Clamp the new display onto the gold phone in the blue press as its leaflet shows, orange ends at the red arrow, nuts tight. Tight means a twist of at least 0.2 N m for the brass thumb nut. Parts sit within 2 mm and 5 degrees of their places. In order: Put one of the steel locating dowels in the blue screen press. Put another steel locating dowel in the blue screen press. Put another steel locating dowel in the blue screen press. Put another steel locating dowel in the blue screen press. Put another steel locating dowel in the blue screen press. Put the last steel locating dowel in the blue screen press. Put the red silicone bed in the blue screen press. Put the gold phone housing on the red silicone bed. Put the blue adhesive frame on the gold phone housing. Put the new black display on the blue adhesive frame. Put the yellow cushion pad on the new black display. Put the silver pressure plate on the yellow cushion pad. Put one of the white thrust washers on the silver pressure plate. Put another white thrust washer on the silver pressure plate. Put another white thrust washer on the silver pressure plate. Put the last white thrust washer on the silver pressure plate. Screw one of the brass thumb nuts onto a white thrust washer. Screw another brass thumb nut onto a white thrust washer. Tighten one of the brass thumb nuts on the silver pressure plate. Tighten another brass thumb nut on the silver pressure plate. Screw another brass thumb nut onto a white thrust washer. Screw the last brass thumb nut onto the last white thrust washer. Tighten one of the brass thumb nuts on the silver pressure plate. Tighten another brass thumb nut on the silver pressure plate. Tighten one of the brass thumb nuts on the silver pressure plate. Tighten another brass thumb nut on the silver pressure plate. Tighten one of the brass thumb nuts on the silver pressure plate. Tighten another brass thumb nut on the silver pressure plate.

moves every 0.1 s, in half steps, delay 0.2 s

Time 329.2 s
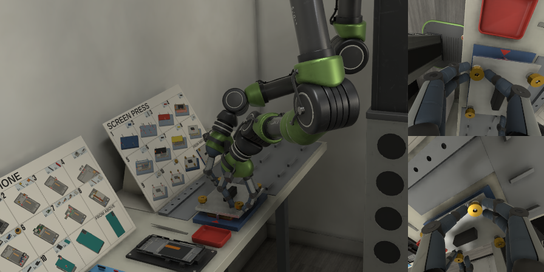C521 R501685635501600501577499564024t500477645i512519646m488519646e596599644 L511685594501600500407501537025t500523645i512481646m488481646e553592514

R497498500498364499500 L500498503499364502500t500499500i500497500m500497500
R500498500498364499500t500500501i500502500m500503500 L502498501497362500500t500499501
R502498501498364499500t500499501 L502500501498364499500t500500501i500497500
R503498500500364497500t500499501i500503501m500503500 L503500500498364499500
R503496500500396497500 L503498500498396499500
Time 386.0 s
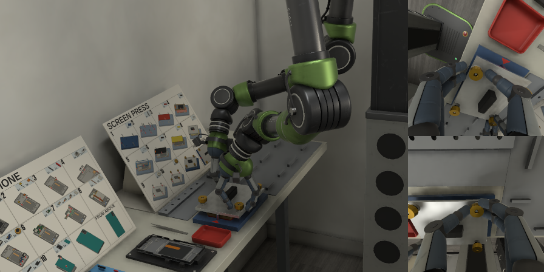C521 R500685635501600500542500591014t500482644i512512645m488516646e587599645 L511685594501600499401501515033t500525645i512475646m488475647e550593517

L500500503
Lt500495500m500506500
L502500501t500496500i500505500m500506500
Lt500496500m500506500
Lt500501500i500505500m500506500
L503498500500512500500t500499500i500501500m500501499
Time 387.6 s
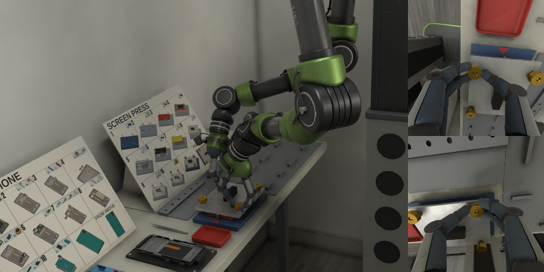C521 R500685635501600500551499586014t500482644i512511645m488516646e589599645 L510685595501600499413502548015t500517644i512483646m488486646e554592514

hold
R507498498500516500500
R505498496501532498500
R505498496501542498500
R506498495500546500500
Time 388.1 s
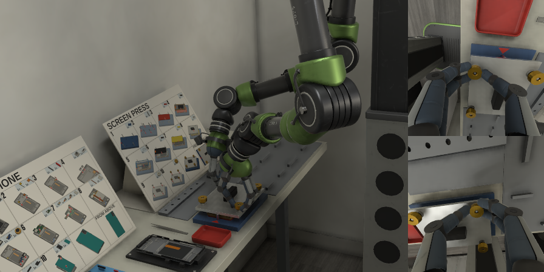C521 R500685635501600500558499582014t500482644i512510645m488517646e590599644 L510685595502600499413502548015t500517644i512483646m488486646e554592514

R509498494500548500500t500517493m500474487
R508498493500548500500
R508500493500548500500
R506500495500546500500
R506500495500532500500
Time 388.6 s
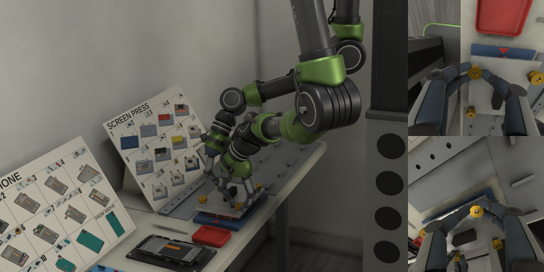C521 R500685635501600500580499560014t500483644i512511645m488516645e594599644 L510685595501600499413502548015t500517644i512483646m488486646e554592514

hold
hold
hold
hold
R501498498500500500500
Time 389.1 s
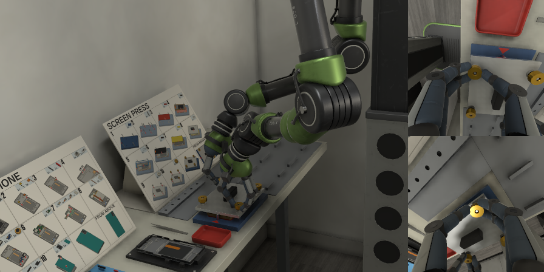C521 R500685635501600500589499546014t500483644i512511646m488516645e596599644 L510685595501600499413502548015t500517644i512483646m488486646e554592514

Li500519492
hold
hold
R501498498500500500500
hold
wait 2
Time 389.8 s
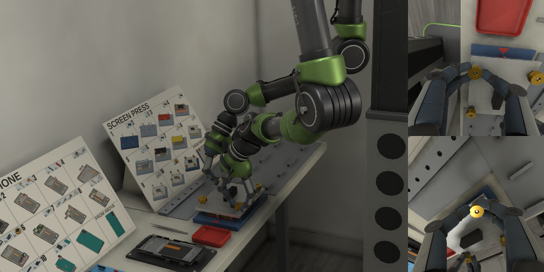C521 R500685636501600500588500547014t500483644i512511646m488516645e596599644 L510685594501600499413502548015t500517644i512484646m488486646e554592514

R501498498500500500500
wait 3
Rt500514494i500495498m500480491 Lt500484494i500516494m500513495
Rt500505498i500498499m500492497 Lt500494498i500506498m500505498
Rt500499500i500501500m500501500 Lt500501500i500499500m500499500
Rt500498500i500502500m500502500 Lt500502500i500498500m500498500
Rt500497500i500503500m500502500 Lt500502500i500497500m500497500
Rt500496500i500505500m500503500 Lt500503500i500496500m500496500
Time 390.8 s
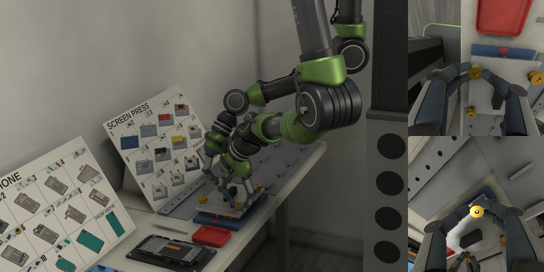C521 R500685636501600500588500548017t500481644i512512646m488519646e596599644 L510685594501600499413502549019t500519645i512482647m488484646e555592514

R504500498t500496500i500511500m500505500 Lt500506500i500494500m500492500
Rt500497501i500512501m500505501
Rt500498501m500502501 Lt500503500m500496500
Rt500498501i500503501 Lt500501501
R502496501t500499500m500501500 L502496501t500501501
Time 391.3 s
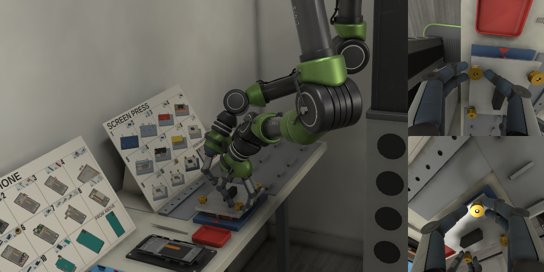C521 R500685635501600500588499547029t500476645i512522646m488524646e596599644 L510685594501600499413502549031t500525645i512477647m488477646e555592514

R506478499500502500500i500498500m500499500 L500478500500496500500t500498500i500503500m500503500
R514458498500498500500t500503500i500496500m500497500 L497460498500490500500i500502500m500502500
R532458501500486500500t500504499i500497499m500497499 L485458496500472500500t500496499i500502499
R554470508500470500500t500502500i500497500m500498500 L473470492502454501500t500498500i500502500m500502500
R567486510500460500500t500503499i500497499m500498499 L463484492502440501500t500498500i500502500
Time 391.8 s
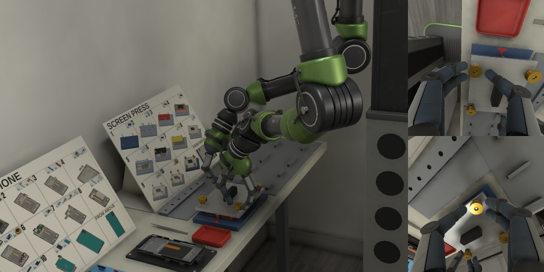C521 R500682635501600500588499547031t500475645i512524647m488524647e598599644 L510682594501600499412502547030t500525645i512477647m488477646e555591513

R572494511500454500500t500508497i500493498m500493498 L459492492499434502500
R566498502500454500500t500500501i500500501m500500501 L459496492499430502500t500498500i500502500m500502500
R560498490500454500500t500503500i500497500m500497500 L459498494499430502500t500493498i500505499m500506499
R552500477500454500500t500497502i500502501m500501501 L461498496499430502500t500499500i500501500m500501500
R548500463498454499500t500495501i500504500m500503500 L463498500499432502500t500495499i500504499m500504499
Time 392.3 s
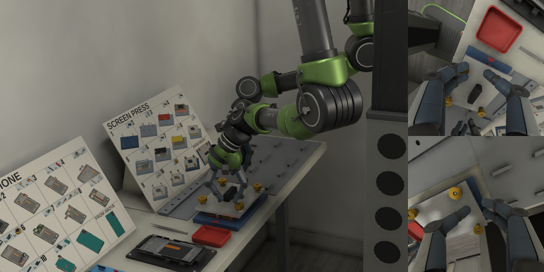C521 R515678637500600500570500572021t500481644i512519646m488520646e610598643 L502678592501600501400501502024t500521645i512480646m488480646e555594520

R540500450498454499500 L465498504499432502500t500501501i500500501m500501500
R534502438497454500500m500504500 L467498508499432502500t500502501i500499501m500499501
R528508439499456502500t500497500i500503500m500504500 L470498513500430500500
R523516442500462500500 L474498518500430500500t500503501i500498500m500497501
R514524461498474499500t500498500 L478500523498430499500i500498500
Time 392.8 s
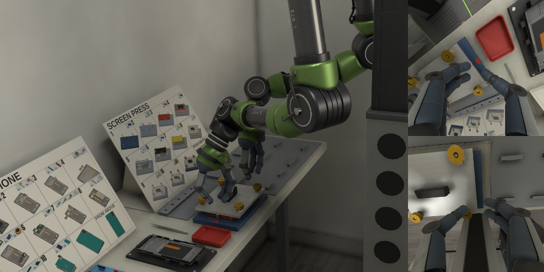C521 R524678627500600500541500591029t500476646i512523646m488523646e613597645 L494678593500600501412501452020t500519645i512482647m488482646e551597531

R508530479 L481500528497432500500t500503500i500497500m500497500
R503528492 L482500534497432500500
R501520498 L484500538500432500500t500502500i500497500m500497500
R500512500 L484500538500432500500t500502500i500497500m500497500
L486502539500432500500t500503500i500497500m500497500
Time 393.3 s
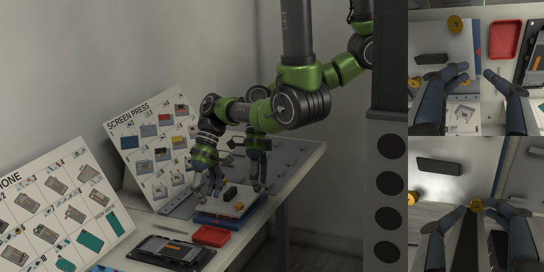C521 R526684621500600500528500596034t500474646i512525646m488525646e611597646 L489678599499600501448500415027t500523645i512479647m488479647e542599545

L488506536498436499500
L489512532498442499500m500498500
L492522521500462500500
L496528512500480500500
L500526503
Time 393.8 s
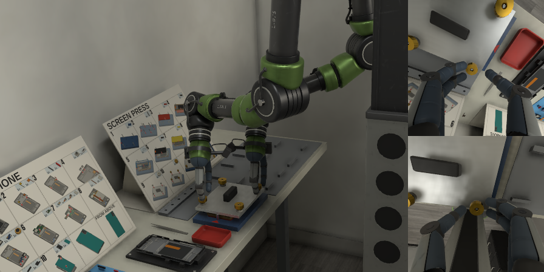C521 R526685621500600500528500596034t500474646i512525646m488525646e610598646 L486679607499600500489500401033t500526645i512476647m488476647e535598556

L501520498
L501510498
L501506498
hold
hold
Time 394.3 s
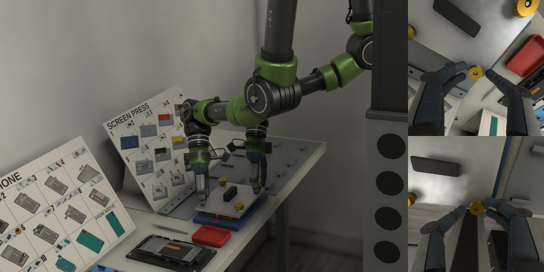C521 R526685621500600500528500596034t500474646i512525646m488525646e611597646 L486684608499600500498500400034t500526645i512475647m488475647e533598560

hold
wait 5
Rt500505500i500495500m500496500 Lt500495500i500505500m500506500
L500500500
Rt500505500i500495500m500496500 Lt500495500i500505500m500506500
Rt500505500i500495500m500496500 Lt500495500i500506500m500506500
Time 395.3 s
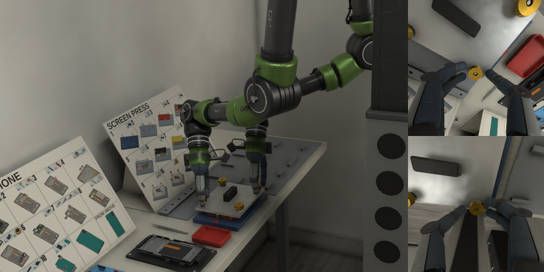C521 R526685621500600499528500596032t500475646i512524646m488524646e610597646 L486685608499600500498500400032t500525645i512476647m488476647e533598560

Rt500505500i500495500m500496500 Lt500495500i500505500m500506500
Rt500505500i500495500m500496500 L501500498t500501500i500506500m500506500
Rt500500499i500501500m500496501 Lt500498499i500501499m500502499
Rt500499499m500496500 Lt500490496i500507497m500507497
Ri500500499m500495500 Lt500481492i500513494m500512494
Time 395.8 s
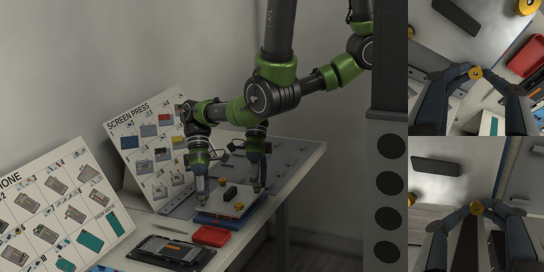C521 R526685621500600499528500596019t500482646i512518647m488518646e610597646 L485685608499600500497500400020t500521646i512483647m488484648e532598560

Rt500509497i500492498m500495498 Lt500475489i500518493m500518493
Rt500517494i500487496m500491496 L501498498t500477490m500517493
Rm500491496
Rt500516494i500487496m500489496 Li500518493
Ri500487495
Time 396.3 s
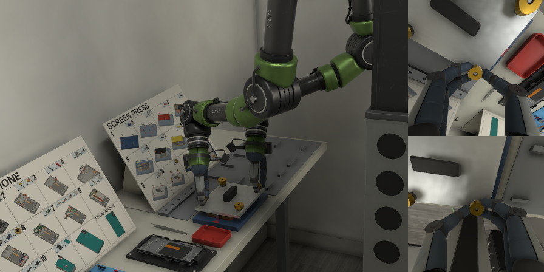C521 R526685621500600500528500596015t500483645i512517646m488515646e610598646 L485685608499600500497500400015t500517645i512484646m488486646e532598560

Rm500489496
Ri500486495
R500498500500506500500 L503498500500506500500
R500498500500520500500 L503498500500520500500
R503498500500534500500t500518493i500485495m500488495 L503498500500534500500
R503498500502542501500t500520491i500483493m500486494 L503498500500542500500
R503498500500544503500t500522490i500482493m500484493 L503496500500544500500
R503498500499546502500 L503498500500546500500
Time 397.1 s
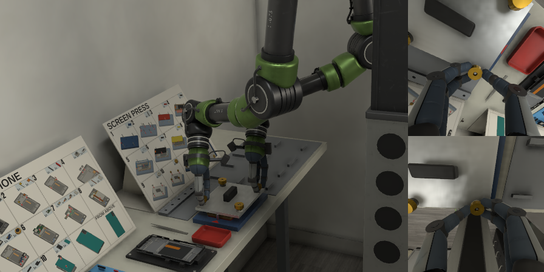C521 R526685621500600500543500590015t500483645i512517646m488515646e613597646 L485685608500600500482500402015t500517644i512484646m488486646e534598558

R503498500499540502500m500485494 L504498498499540502500
Li500520491
R507500498500512500500m500483493
Li500521491m500512495
hold
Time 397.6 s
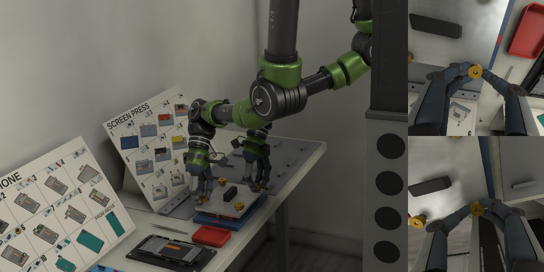C521 R525685621499600500562501578015t500484645i512515646m488516646e616596648 L485685608499600500460500408014t500517644i512483647m488489646e536598556

hold
R507500498500512500500 L508498496500514500500
R506500499500524500500 L508498496500526500500
R507500498500534500500 L508498496498534499500
R507500498500536500500 L508498496498536499500
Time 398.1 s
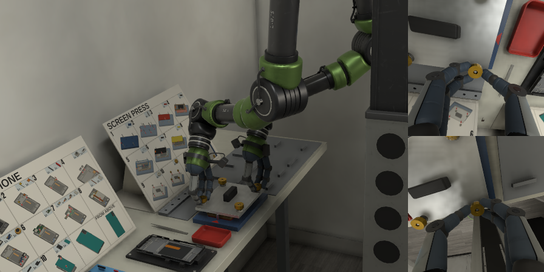C521 R525685621499600500567501574015t500484645i512515646m488516646e616596648 L485685608499600500454500411014t500517644i512482647m488489646e536598555

R507500498501538498500 L509498494498538499500i500522490m500510495
R507500498501538498500 L509498494500538500500
R506500499500538500500 L509498494500538500500
R506500499500536500500 L509498494500536500500
R507500500500526500500 L506498495498526499500
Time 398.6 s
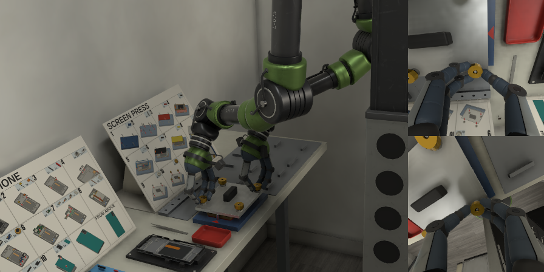C521 R525685621500600500583500556015t500483645i512515646m488516646e617596650 L485685608499600500434500425013t500517644i512482647m488490645e538599552

hold
R508500496
Li500523490m500508497
R508500496498502499500 L508498493500502500500
hold
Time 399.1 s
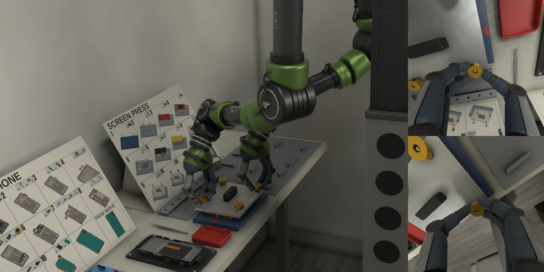C521 R525685621499600500590500544014t500483645i512514646m488516646e618596651 L485685609500600500424500434013t500517644i512482647m488491645e540599550

Rt500521490i500486493m500482492
hold
R502498497500500500500 L502498497500500500500
hold
hold
hold
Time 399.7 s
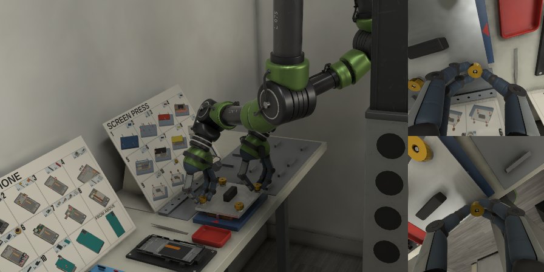C521 R525685621500600499590501544014t500484645i512514645m488516646e618596651 L485685609500600500424500435013t500516644i512482647m488491645e540599550

R501498498 L501498498t500480491i500524489m500507497
hold
hold
R502498497
R501500498
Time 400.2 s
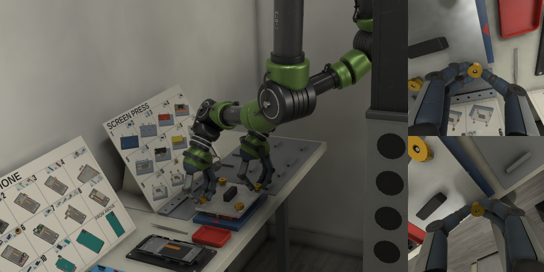C521 R525685621500600499590501544014t500484644i512514645m488517646e618596650 L484685609500600500424500435013t500516644i512482647m488491645e539599550

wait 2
Rt500520491i500486494m500480491
Rt500516494i500489496m500484494 Lt500484493i500521491m500505497
Rt500506498i500496499m500494498 Lt500494498i500508497m500502499
R501498498t500499500i500501500m500501500 L501498498t500501500i500499500m500499500
Rt500498500i500502500m500502500 Lt500502500i500498500m500498500
Rt500497500i500503500m500503500 Lt500503500i500498500m500497500
Rt500496500i500504500m500503500 Lt500504500i500497500m500496500
Rt500494500i500507500m500505500 Lt500507501i500495500m500487501
Ri500507500 Lt500505501m500485501
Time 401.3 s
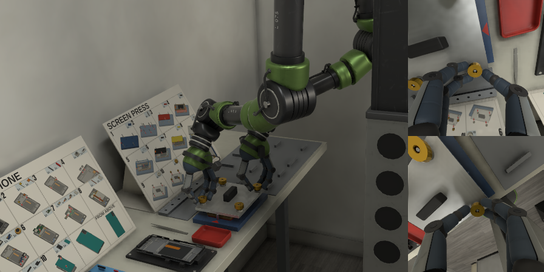C521 R525685621500600499590501544021t500481645i512517646m488521646e618596650 L484685609500600500424500435019t500519645i512478647m488488645e539599551

Rm500502500 Li500499500m500490501
Ri500502500 Lm500497500
Lt500501500
R504500498 L507500498m500501500
R510500497500498500500t500499501 L512500494500498500500
R510500497501476498500 L512500494500476500500
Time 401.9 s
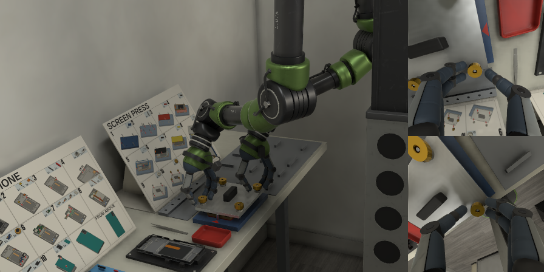C521 R525685621500600499590501544032t500475645i512524646m488524646e618596650 L485685609500600500424500435033t500525646i512475647m488475646e539599550

R507500498501450498500 L508498496500448500500
R501498498500428500500i500500501 L503498500500428500500
R500498500500408500500 L501500498500408500500
R498498499499388502500 L498500499500390500500
R497498498499400502500 L500498497498402499500
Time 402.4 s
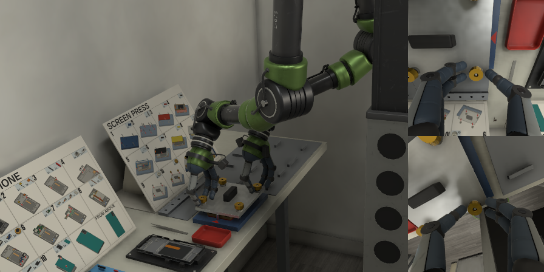C521 R526685621501600500573499568033t500474646i512525647m488524646e617596649 L486685608499600501447500415033t500526646i512475647m488476646e538599553

R498498496496436502500 L500498497498438499500
R500498497
hold
hold
L503498500
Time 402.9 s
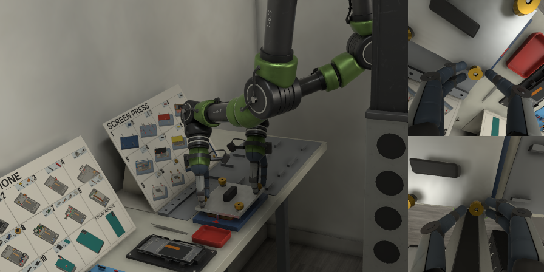C521 R526685621500600499529501596033t500474646i512525647m488524646e611597646 L486685608499600500496500400033t500526646i512475647m488476646e533598559

Rt500506500i500494500m500495500 Lt500495500i500506500m500504501
L500500500
R501500498t500506500i500494500m500495500 L498500499t500495500i500506500m500505500
Rt500506500i500494500m500495500 Lt500495500i500506500m500506500
Rt500506500i500494500m500495500 Lt500495500i500506500m500506500
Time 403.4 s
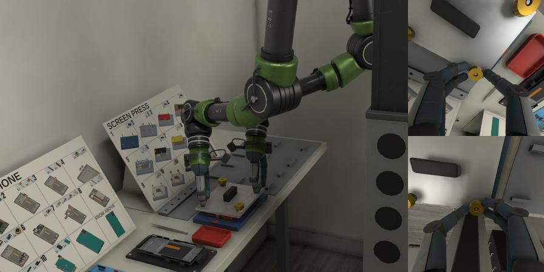C521 R526685621500600499529501596023t500480646i512519647m488520646e611597646 L486685608500600500496500400024t500521646i512481647m488479647e533598560

R503500500t500500499i500499499m500495500 Lt500500499i500506500m500506500
R503500500502506501500t500502499i500497499m500499500 L501498498500506500500t500498499i500503499m500502499
R503500500500526500500t500512495i500490496m500494497 L501500498500526500500t500489496i500509496m500508497
R501500498500546500500t500521491i500484494m500488495 L501500498500546500500t500480492i500515493m500514494
R501500498500560500500t500526488i500481492m500484493 L503498500500560500500t500476489i500519491m500518492
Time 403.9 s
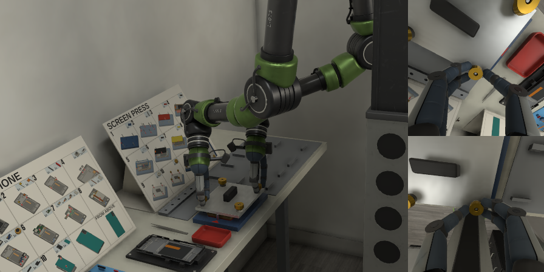C521 R526685621500600499531501595018t500481646i512517647m488516647e611597646 L485685608500600500494500400019t500520645i512484648m488484647e533598560

R503500500500566500500i500481492 L503498500500566500500i500519492
R504500501500570500500 L504498498500570500500m500516493
R507500500500570500500i500482493m500483494 L504498498500570500500
R508500499500570500500i500483493m500483493 L504498498500570503500i500520491m500515494
R507500498500566500500 L504498498500564503500
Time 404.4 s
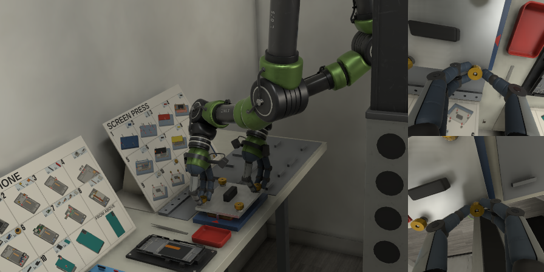C521 R525685621500600500573500569015t500483645i512514646m488516646e616596648 L485685608500600500447500415015t500517645i512484647m488486646e537599554

R506500499500546500500 L506498495499546502500
Li500522491m500512495
hold
hold
hold
